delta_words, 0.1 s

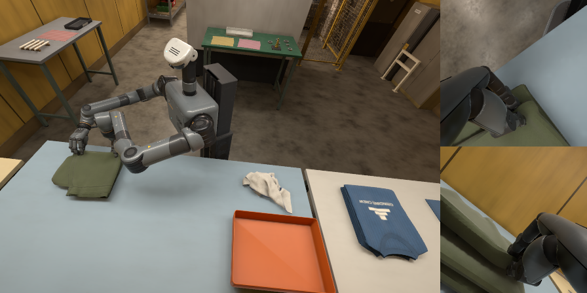R -703 899 720, -2 78 -63, -1 -63 -78, 2, tips 11 32 123, 24 49 125, 6 53 127, -13 50 122. L -509 899 719, -1 78 -63, -1 -63 -78, 3, tips 20 -33 124, 24 -53 126, 6 -51 125, -13 -48 120. Base. Camera 959, 6 74 67, 100 -8 0

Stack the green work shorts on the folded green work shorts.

R down 5 away 11 tipaway 0 close 2t511541479i498476487m500483490r501497499 L down 3 away 10 tipnear 1 close 3t502459479i498527487m500511493r501503499 B500500500
